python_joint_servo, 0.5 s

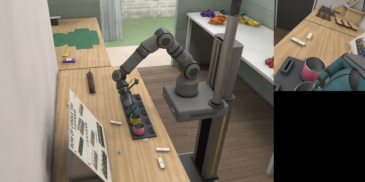R joints -7 33 -8 105 52 68 -98, 403 134 80, -42 12 -90, 26 97 1, 0, tips 13 32 105, 14 49 105, 5 37 61. Torso joints 587. Base. Camera 659 1312 971, -19 -83 -53, -98 21 1
arm.servo_j([-0.123, 0.580, -0.131, 1.828, 0.911, 1.186, -1.715])
arm.gripper.move(0.000)
arm.move_thumb(0.013, 0.032, 0.105)
arm.move_index(0.014, 0.049, 0.105)
arm.move_middle(0.005, 0.037, 0.061)
torso.move(0.587)
base.move(0.000, 0.000, 0.000)

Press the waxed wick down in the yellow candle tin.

arm.servo_j([-0.123, 0.569, -0.133, 1.824, 0.905, 1.196, -1.705])
arm.gripper.move(0.006)
arm.move_thumb(0.013, 0.026, 0.105)
arm.move_index(0.013, 0.053, 0.105)
arm.move_middle(0.005, 0.037, 0.062)
